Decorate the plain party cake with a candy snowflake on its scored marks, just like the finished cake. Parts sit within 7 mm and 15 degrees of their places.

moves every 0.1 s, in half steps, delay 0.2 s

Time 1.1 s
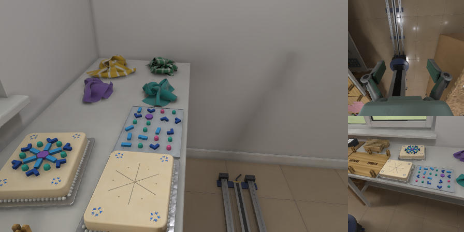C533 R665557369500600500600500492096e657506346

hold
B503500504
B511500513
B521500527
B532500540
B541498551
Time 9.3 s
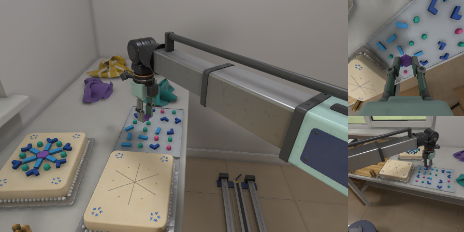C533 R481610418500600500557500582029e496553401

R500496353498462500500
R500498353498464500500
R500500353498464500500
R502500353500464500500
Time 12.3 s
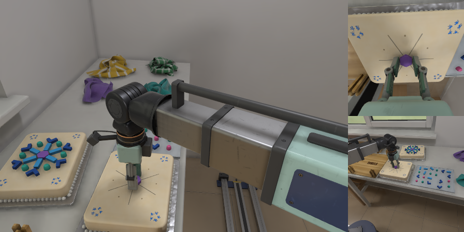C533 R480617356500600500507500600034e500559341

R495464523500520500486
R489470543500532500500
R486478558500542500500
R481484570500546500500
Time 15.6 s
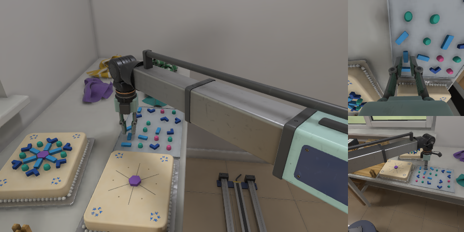C533 R466624417500600500600500502020e483565399

hold
hold
hold
R500500500500500500490
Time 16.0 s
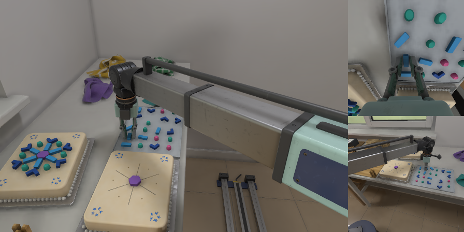C533 R466629417500600500600500502020e483569399

hold
hold
hold
R500498500
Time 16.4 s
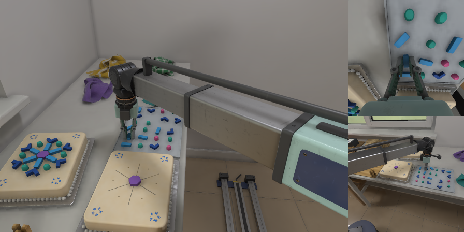C533 R466629417500600500600500502013e483569399

R500488500
R500474498
R501454494500502500500
R504440482
R509430457500504500500
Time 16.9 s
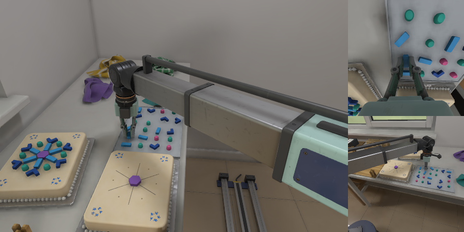C533 R466626417500600500600500502013e483568399

R516430426
R522440394500504500500
R526452375500504500500
R529464363500506500500
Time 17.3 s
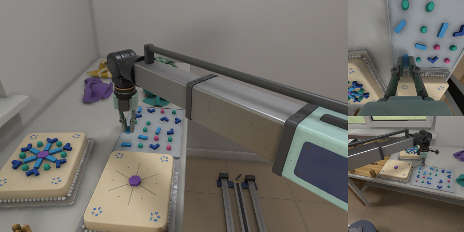C533 R468616410500600500600500501013e484559393

R529474359500506500500
R528484355500506500500
R528488355
R531494353498504500500
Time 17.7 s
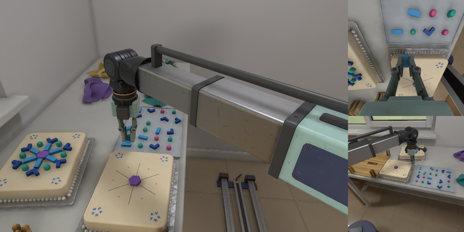C533 R472610388500600500600500498013e489553373

R530496355498506500500
R528500365
R525504379500506500500
R520512404
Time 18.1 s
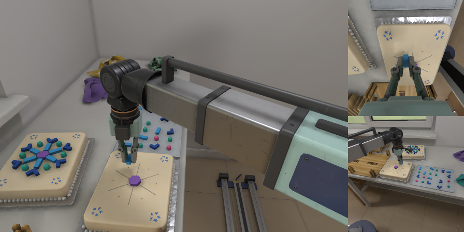C533 R476609364500600500600500495013e495551351

R514520431
R508520461
R502516480
hold
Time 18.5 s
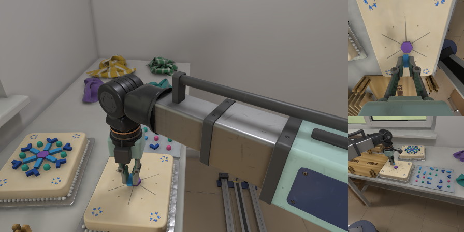C533 R479611349500600501600500493013e500553335

hold
hold
hold
R500512500
R500522498
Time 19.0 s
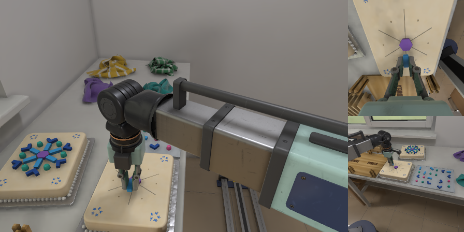C533 R479612347500600500600500493013e500554333

R500530498
R500528500
R500522500
R500516500500500500505
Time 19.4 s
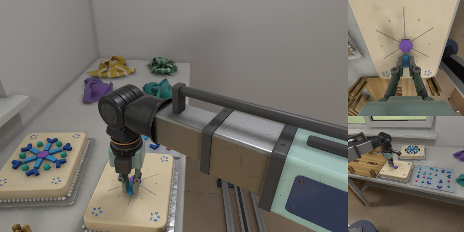C533 R480615347500600500600500493013e500557333

hold
hold
hold
hold
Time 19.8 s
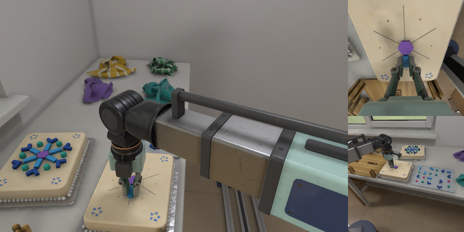C533 R480618347500600500600500493017e500559333

R500498500
R500492500
R500480500
R501470504
R503462523500502500500
R506460548
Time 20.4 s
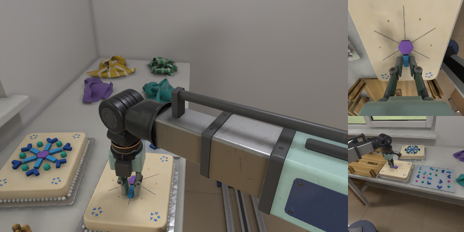C533 R479617347500600500600500493018e500558333

R511466582500504500500
R516474610500504500500
R518484628500506500500
R518490637500506500500
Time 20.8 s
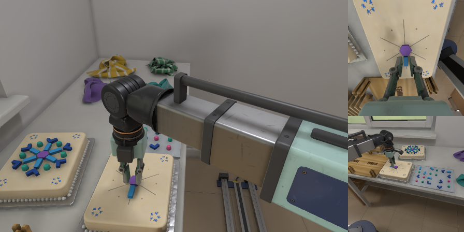C533 R480611353500600500600500492018e501553338

R518496637500506500500
R520500637500506500500
R520502637500506500500
R520504637
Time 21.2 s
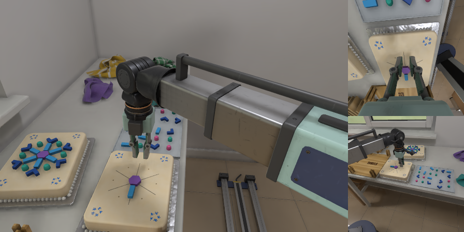C533 R483609374500600500599500488018e502551358

R520508637500506500500
R520514637
R520522637502506498500
R519530633502506498500
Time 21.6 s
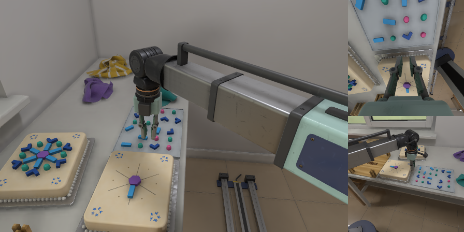C533 R487609396500600499599500486018e504552378

R516542618
R514552599500504500500
R510556570500504500500
R506552540
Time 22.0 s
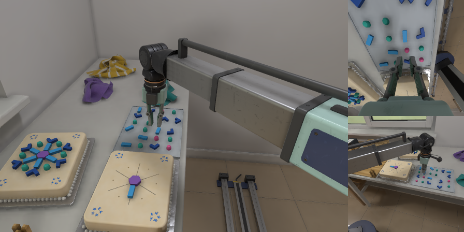C533 R490613418500600500598500482018e505556398

R502540519502502500500
R503526507
R502512502
hold
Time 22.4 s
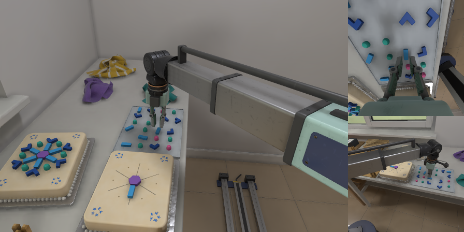C533 R491622427500600499598500481018e506563406

hold
hold
R500516500
R500530500
R500534500
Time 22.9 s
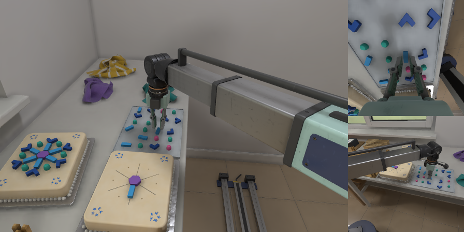C533 R492624427500600500598500480018e506564406

R500528500
R500518500
hold
hold
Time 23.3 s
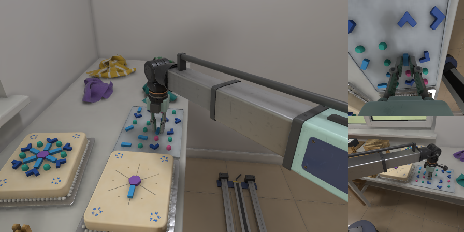C533 R492628427500600500598500480018e506568406

R500502500500500500491
R500502500500500500491
R500502500500500500491
R500502500500500500497
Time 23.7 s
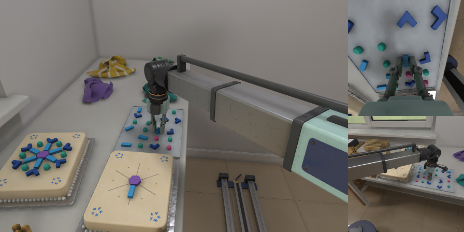C533 R492629427500600500598500480018e506569407

R500498500
R500488500
R498474500500500500497
R499456496
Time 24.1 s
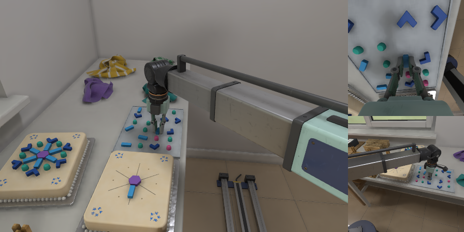C533 R492629427500600500598500480013e506569407

R499442487500498500500
R495434464500496500500
R490430439500494500500
R484438409500494500500
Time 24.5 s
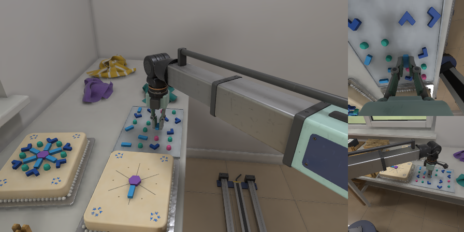C533 R491622426500600500598500481013e506564406

R481450388500494500500
R479462375500494500500
R480474371500494500500
R480482369500492500500
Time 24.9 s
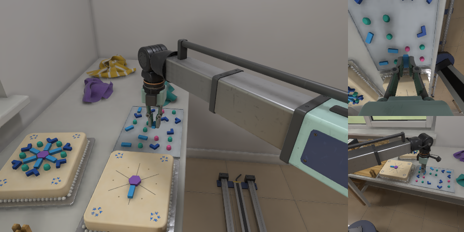C533 R489612412500600500599500484013e504555394

R479488367498492500500
R479492367498492500500
R478496369498494500500
R479500375500494500500
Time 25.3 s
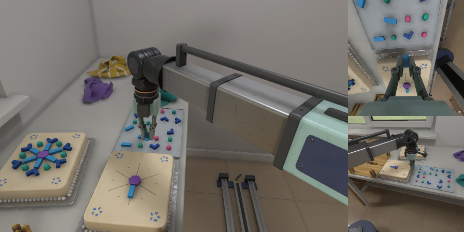C533 R485609390500600500599500488013e503552374

R483504388500494500500
R486512411
R491518437
R493520464
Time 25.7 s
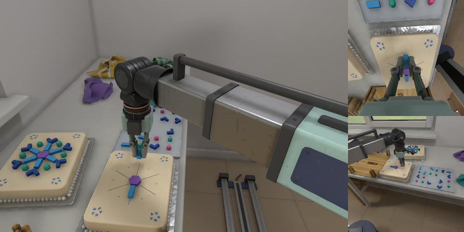C533 R482609371500600501600500492013e501552356

R497516483
hold
hold
hold
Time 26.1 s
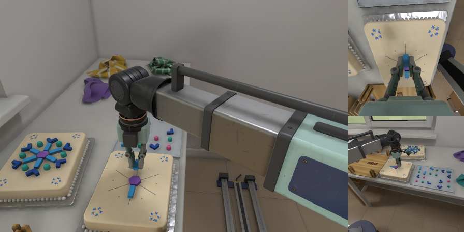C533 R481612365500600500600500492013e500554348

hold
R500512500
R500522498500498502500
R500528498
R500528500
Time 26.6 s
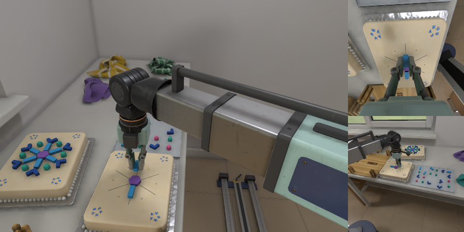C533 R481613364500600500600500492013e500555348

R500522500500500500500
R498516500500500500505
hold
R500504500
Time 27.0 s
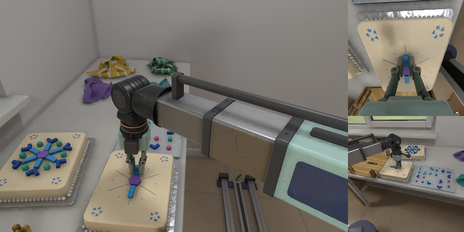C533 R481617364500600500600500493013e500558348

hold
hold
R500498500
R500492500
R500480500
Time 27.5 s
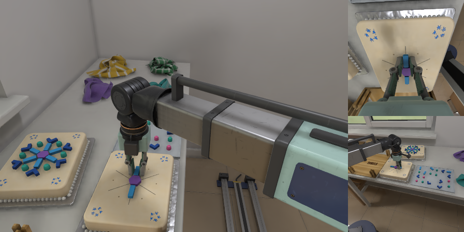C533 R481618364500600500600500493018e500559348

R499470504
R497462522
R494460548
R490466580
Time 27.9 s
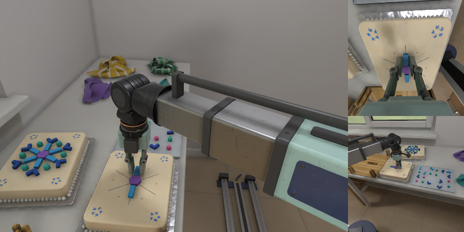C533 R481615364500600500600500493018e500557348

R486476607
R484484625
R482490633
R484494634
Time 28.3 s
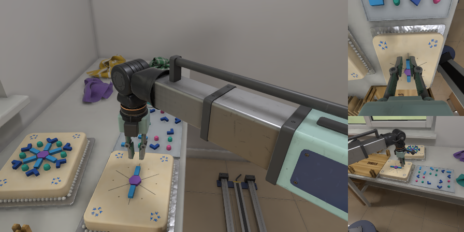C533 R480610375500600500600500493018e499552358

R484498634
R484500636
R484500636
R484500636
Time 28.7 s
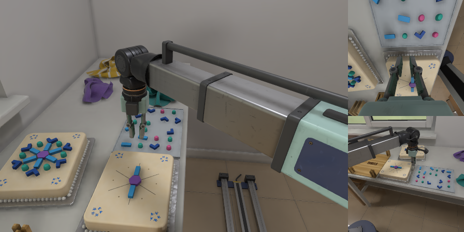C533 R477609396500600500600500493018e495551378

R484502636
R484504634
R484506634
R484510634
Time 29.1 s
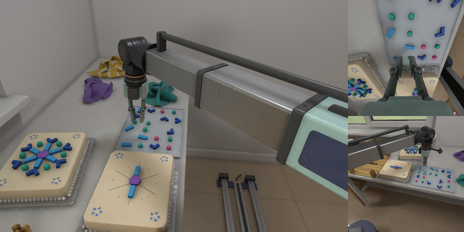C533 R474609418500600500600500493018e491551399

R484514634
R484520634
R485528630
R486542616
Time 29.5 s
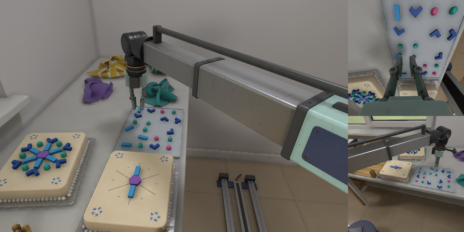C533 R472610440500600500600500493018e487553420

R488552598
R492556568
R496554540
R499540516
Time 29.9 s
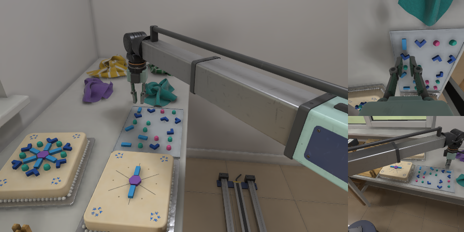C533 R470616459500600500600500493018e484558439

R499526506
hold
hold
hold
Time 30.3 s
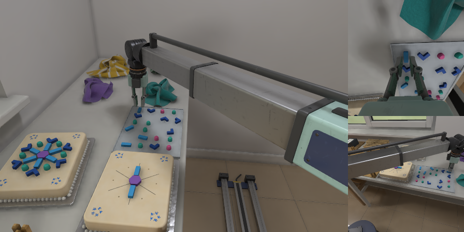C533 R469623464500600500600500493018e484564444

hold
R500514500
R500528498
R500534500
R500528500500502500500
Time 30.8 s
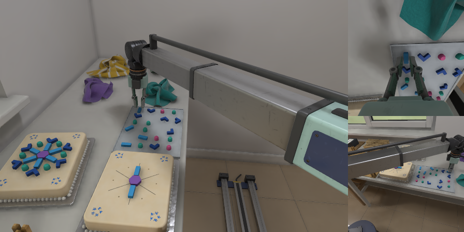C533 R469624464500600500600500493018e484565444

R500516500
hold
R500504500
R500502500500500500493
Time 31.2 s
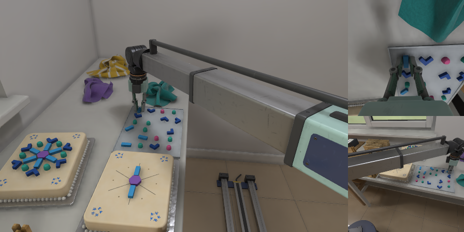C533 R469629464500600500600500492018e484569444

hold
hold
hold
R498500500
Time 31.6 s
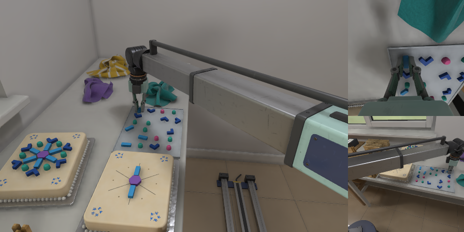C533 R470629464500600500600500492013e484570444

R498490500500500500497
R498476500500498500500
R501454494500494500500
R502440482500488500500
R503432456500480500500
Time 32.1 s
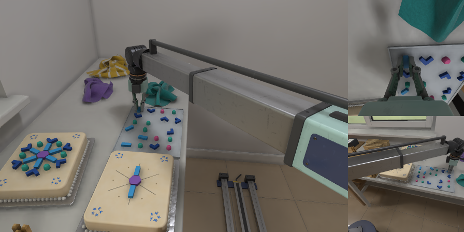C533 R469628464500600500600500492013e483569443

R503434425500472500500
R503442396500466500500
R505452378500462500500
R505464366500462500500
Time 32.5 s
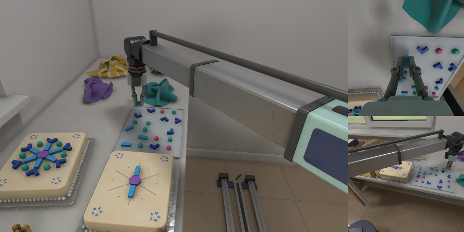C533 R470618459500600500600500502013e484560438

R507474360500460500500
R505480358500460500500
R505486358498460500500
R505490358498460500500
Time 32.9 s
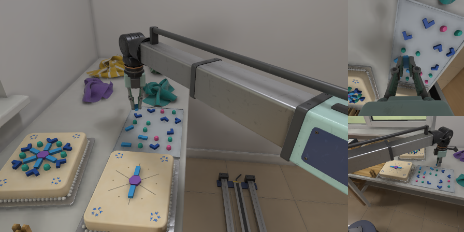C533 R470611438500600500597500523013e486554418

R505494358498460500500
R507494357500460500500
R506496356500460500500
R507498357500460500500
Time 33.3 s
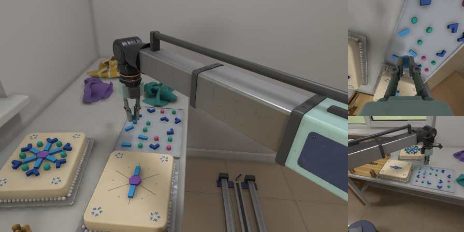C533 R471609415500600500590500544013e487552396

R506500356500460500500
R507500357498460500500
R507502358498460500500
R505504368498462500500
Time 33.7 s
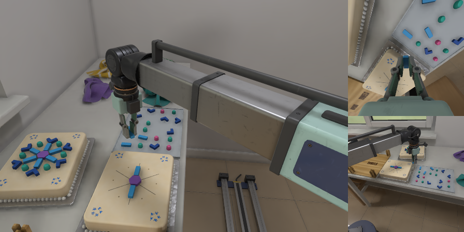C533 R472609392500600500577500563013e490551374

R505506380500466500500
R503512407500476500500
R502516433500484500500
R502518462
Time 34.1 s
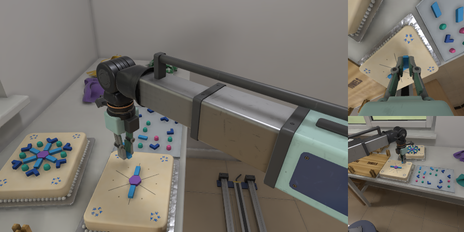C533 R472609370500600500562500578013e492552354

R500514482
hold
R500504498
hold
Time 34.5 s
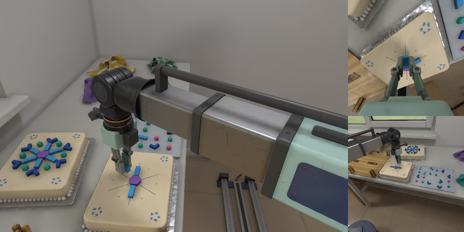C533 R473612361500600500556500583013e493554346

hold
R500512500500498500500
R500522500
R500530500
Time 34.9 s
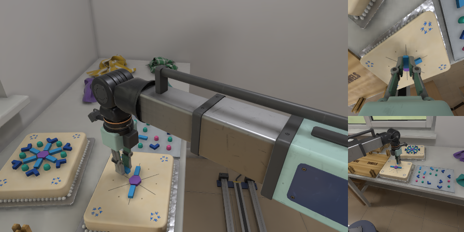C533 R473612361500600500556500583013e493554346

R500528500
R500522500
R500516500500500500505
hold
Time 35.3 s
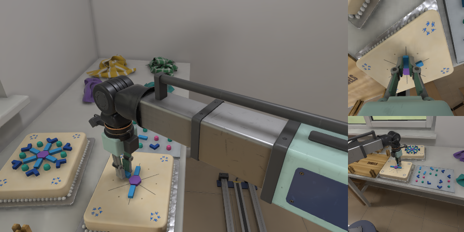C533 R473616361500600500556500583013e493558346

hold
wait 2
R500496500
R500492500
R500480500
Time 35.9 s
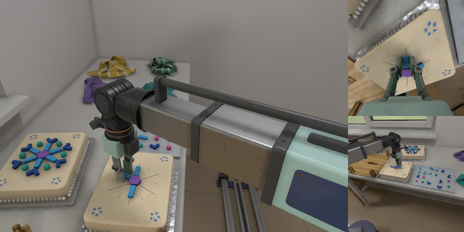C533 R473618361500600500556500583018e493559346

R500470502
R502462521500496500500
R505458544500492500500
R508464579500488500500
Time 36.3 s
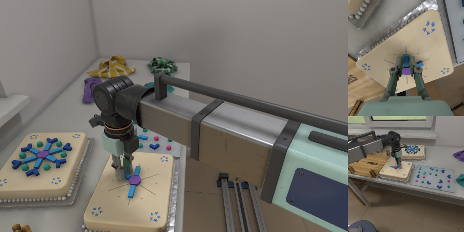C533 R473615361500600500556500583018e493557346

R510474606500484500500
R513486625500482500500
R513494633500482500500
R515502636500482500500
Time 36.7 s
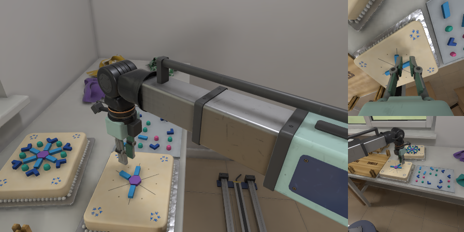C533 R474610371500600500551500586018e493552355

R515508634500482500500
R515518634500482500500
R514528628500482500500
R513544613502482500500
